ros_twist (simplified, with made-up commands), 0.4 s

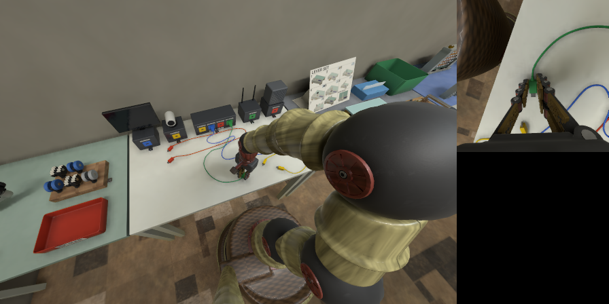R 344 26 21, -1 0 -100, 82 57 -1, 18. Base. Camera 41 176 746, 53 -12 -84, -22 -98 0

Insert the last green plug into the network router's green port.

twist: {linear: {x: 0.083, y: -0.051, z: 0.116}, angular: {x: 0.00, y: 0.00, z: 0.22}}
gripper: {position: 0.008}
cmd_vel: {linear: {x: 0.000, y: 0.000}, angular: {z: 0.000}}
